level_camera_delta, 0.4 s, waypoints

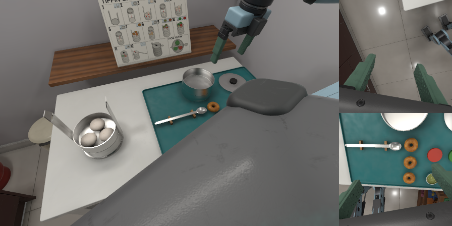R 181 263 413, -13 99 1, 84 10 53, 110. L -431 251 -79, 0 100 0, 99 0 -15, 62. Base. Head -39 54. Camera 569, 0 81 59, 100 0 0

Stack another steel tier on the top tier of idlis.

R512526516496497507500 L500500500 B500500500
